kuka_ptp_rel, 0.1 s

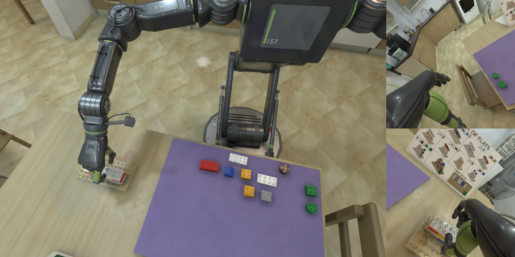R joints 63 78 -75 79 83 -38 8, 521 -536 80, 6 2 -100, 99 -9 6, 21, tips 16 21 106, 17 72 107, 6 43 70, -10 41 62, -22 40 56. L joints 84 67 -54 120 74 -93 48, 446 284 305, 0 0 -100, -100 0 0, 96, tips 15 12 123, 21 -106 124, 4 -106 125, -13 -107 122, -28 -104 102. Torso joints 359. Base. Camera 746 -232 738, -53 -7 -85, -11 99 -1

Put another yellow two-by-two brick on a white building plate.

R: PTP_REL {A1 0.13, A2 0.11, A3 0.14, A4 0.11, A5 0.03, A6 -0.26, A7 -0.04}
R: GRIP(22.5)
R: SET_ring({ring_x 0.1, ring_y 0.4, ring_z 0.9})
